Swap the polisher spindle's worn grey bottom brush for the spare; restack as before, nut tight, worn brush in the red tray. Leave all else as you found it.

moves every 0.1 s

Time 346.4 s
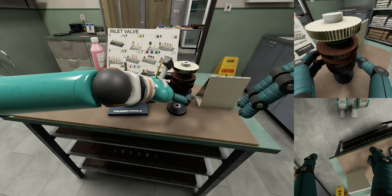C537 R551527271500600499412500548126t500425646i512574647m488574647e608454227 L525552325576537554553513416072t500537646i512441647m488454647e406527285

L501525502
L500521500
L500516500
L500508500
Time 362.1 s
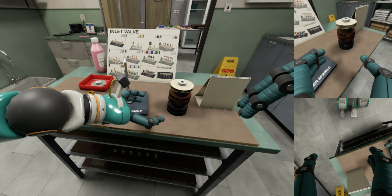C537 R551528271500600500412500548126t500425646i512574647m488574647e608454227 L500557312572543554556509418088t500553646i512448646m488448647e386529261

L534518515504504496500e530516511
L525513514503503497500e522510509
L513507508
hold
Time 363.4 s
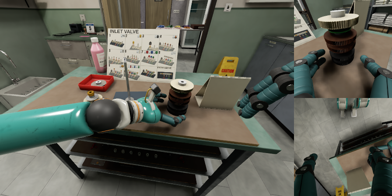C537 R551528271500600499412500548126t500425646i512574647m488574647e608454227 L518566323576537553553511416088t500553646i512448646m488448647e402536267

L516506512
L514505510
L510504506
L505502503
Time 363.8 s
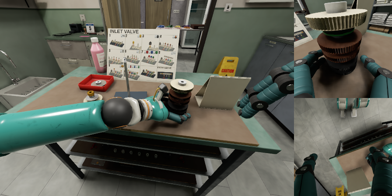C537 R551528271500600499412500548126t500425646i512574647m488574647e608454227 L524568326576537553553511416088t500553646i512448646m488448647e409537270

hold
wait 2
L499501500
hold
L500502500
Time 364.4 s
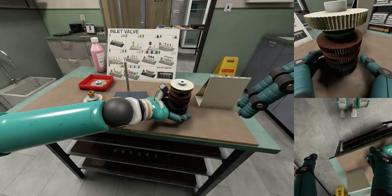C537 R551528271500600499412500548126t500425646i512574647m488574647e608454227 L524568326576537553553511416088t500553646i512448646m488448647e409537270

L500502500
hold
L500501500
L500502500
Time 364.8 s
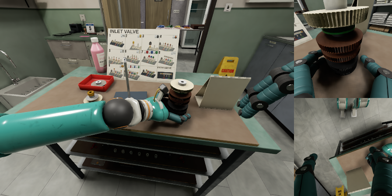C537 R551528271500600499412500548126t500425646i512574647m488574647e608454227 L524569326576537553553511416088t500553646i512448646m488448647e409537270

L500502500
hold
L500502500
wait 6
L500500500501500502500
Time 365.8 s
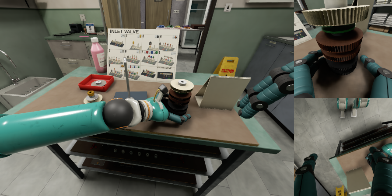C537 R551528271500600499412500548126t500425646i512574647m488574647e608454227 L524569326577537553553510416088t500553645i512448646m488448647e410537270

L501498501
L501498501501500501500
hold
hold
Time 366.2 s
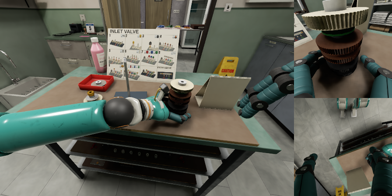C537 R551527271500600500412500548126t500425646i512574647m488574647e608454227 L524568327576538553553512416088t500553645i512448646m488448647e410537270

hold
Lt500485500i500494500m500512500
hold
Lt500485500m500512500
Lt500486500i500497500m500511500
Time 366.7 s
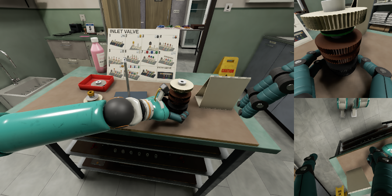C537 R551527271500600500412500548126t500425646i512574647m488574647e608454227 L524568326576538553553512416075t500542646i512443647m488456647e410537270

Lt500485499m500512499
hold
Lt500484498
Lt500484497
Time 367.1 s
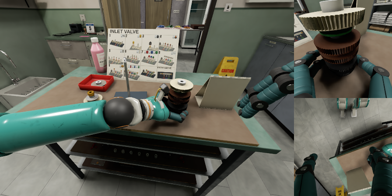C537 R551528271500600500412500548126t500425646i512574647m488574647e608454227 L524568326576537553553512416073t500538646i512442647m488454647e410537270

hold
Lt500484497
hold
hold
Lt500511500m500492500
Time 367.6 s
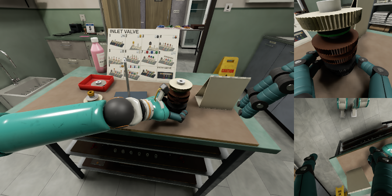C537 R551528271500600500412500548126t500425646i512574647m488574647e608454227 L524568326576538553553512416072t500536646i512441647m488452647e410537270

Lt500514499m500490499
Lt500515500m500489499
Lt500508499m500494499
Lt500498500m500501500
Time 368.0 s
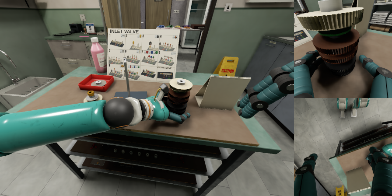C537 R551528271500600499412500548126t500425646i512574647m488574647e608454227 L524568327576538553553512416091t500550646i512441647m488442646e410537270

Lt500494500m500504501
Lt500493500m500505501
hold
Lt500497500
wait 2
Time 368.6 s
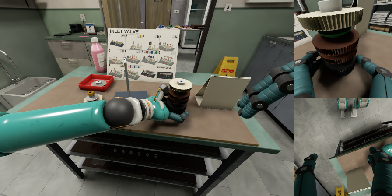C537 R551528271500600499412500548126t500425646i512574647m488574647e608454227 L524568326576538553553512416080t500542646i512441647m488447647e410537270

hold
L500501500
L500502500
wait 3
Lt500488500m500512500
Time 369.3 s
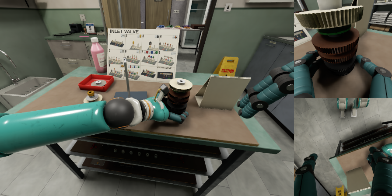C537 R551528271500600499412500548126t500425646i512574647m488574647e608454227 L524569326576538553553512416080t500542646i512441647m488447647e410537270

hold
Lt500488500m500512500
Lt500486499m500512500
Lt500485498
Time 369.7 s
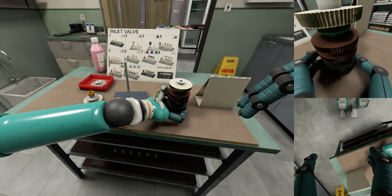C537 R551528271500600499412500548126t500425646i512574647m488574647e608454227 L524569326576538553553512416072t500536647i512441647m488451647e410537270

Lt500485497
Lt500484497
Lt500484497
Lt500484496
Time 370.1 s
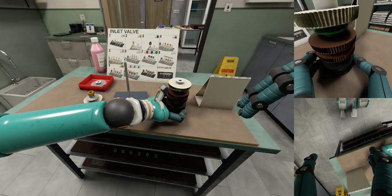C537 R551528271500600499412500548126t500425646i512574647m488574647e608454227 L524569326576538553553512416070t500531647i512441647m488447647e410537270

hold
hold
L500496500
L500494499
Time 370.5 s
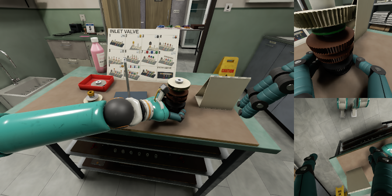C537 R551528271500600499412500548126t500425646i512574647m488574647e608454227 L524568327576538553553512416069t500529646i512441647m488446647e410537270

L500495499
hold
hold
hold
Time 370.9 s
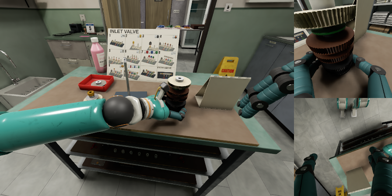C537 R551528271500600499412500548126t500425646i512574647m488574647e608454227 L524567326576538553553512416069t500529646i512441647m488446647e409537271

L500492500
L500483500
L499477501
L497473501500499500500
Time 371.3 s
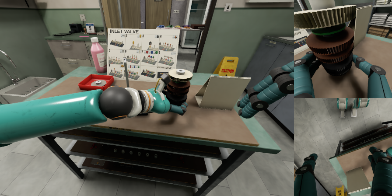C537 R551528271500600500412500548126t500425646i512574647m488574647e608454227 L524559326576538553553512416069t500529646i512441647m488446647e408535273

L494468503500498500500e493491512
L490462505501497500500e490488515
L486460507500497500500e488486515
L483461507500497500500e487484514
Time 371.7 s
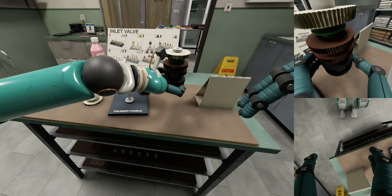C537 R551527271500600499412500548126t500425646i512574647m488574647e608454227 L519543329573538556557512418069t500529646i512441647m488446647e404530279

L481462507500497500500e485483513
L478463507500497500500e483482512
L475465507500497500500e480481510
L473466506500497500500e478479508
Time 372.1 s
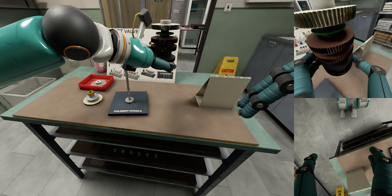C537 R551527271500600499412500548126t500425646i512574647m488574647e608454227 L508527332571538560560512421069t500529646i512441647m488446647e396522284

L471469505500497500500e475477504
L468472504501497500500e472475501
L465476502501497500500e469474496
L464481501500497500500e467473490
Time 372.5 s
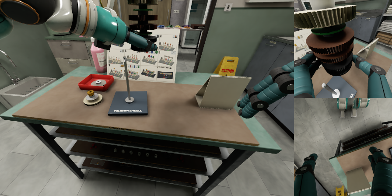C537 R551527271500600499412500548126t500425646i512574647m488574647e608454227 L493515334568538563564513424069t500529646i512441647m488446647e384511285

L467488499500497499500e470477485
L471497497e474483480
L477506497500498500500e481491481
L485508498e488498484
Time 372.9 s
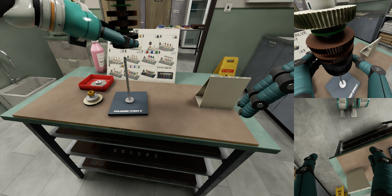C537 R551527271500600500412500548126t500425646i512574647m488574647e608454227 L482515333566537565566512426069t500529646i512441647m488446647e372503277

L492513499
L497512500
L500507500
hold
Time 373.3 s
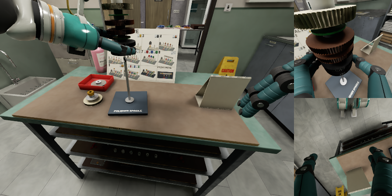C537 R551527271500600499412500548126t500425646i512574647m488574647e608454227 L480519333566537565566512426069t500529646i512441647m488446647e371505273

hold
hold
L500501499
L501504499
L501506499
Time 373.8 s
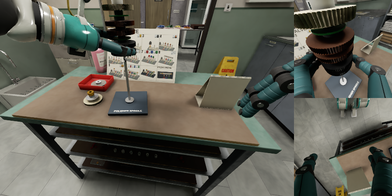C537 R551527271500600499412500548126t500425646i512574647m488574647e608454227 L480520332566537565566512426069t500529646i512441647m488446647e371506273

L501505500
L500505500
L500505500
L500505500
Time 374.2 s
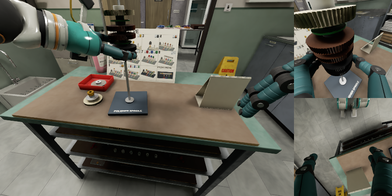C537 R551527271500600499412500548126t500425646i512574647m488574647e608454227 L481522332566537565566512426069t500529646i512441647m488446647e371508272

L500505500
L500506500
L500506499
hold
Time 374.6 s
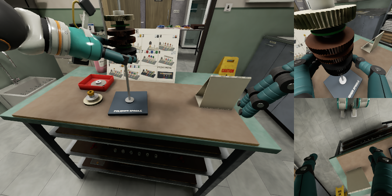C537 R551527271500600499412500548126t500425646i512574647m488574647e608454227 L481524332566537565566512426069t500529646i512441647m488445647e372509270

hold
L500500500
hold
hold
